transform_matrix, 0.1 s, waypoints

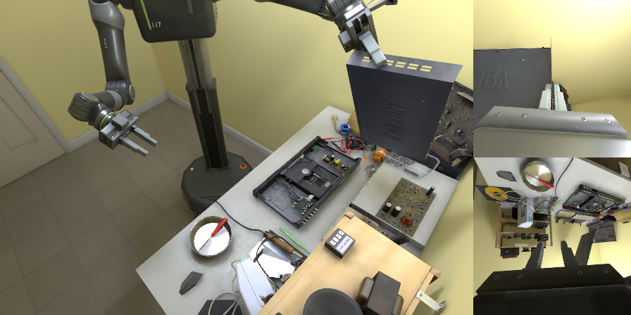R 599 -45 367, 33 79 -51, -93 37 -2, 35. L 620 530 585, 95 14 -28, 32 -51 80, 4. Camera 1127 253 846, -70 -6 -72, 0 100 -9
right matrix: -0.172 -0.928 0.329 0.599 -0.484 0.371 0.792 -0.045 -0.858 -0.023 -0.513 0.367; gripper: 0.035
left matrix: 0.033 0.317 0.948 0.620 0.847 -0.513 0.142 0.530 0.531 0.798 -0.285 0.585; gripper: 0.004

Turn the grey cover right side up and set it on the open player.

right matrix: -0.364 -0.875 0.318 0.602 -0.398 0.455 0.797 -0.041 -0.842 0.164 -0.514 0.374; gripper: 0.075
left matrix: 0.018 0.315 0.949 0.624 0.866 -0.479 0.143 0.520 0.499 0.820 -0.282 0.587; gripper: 0.000
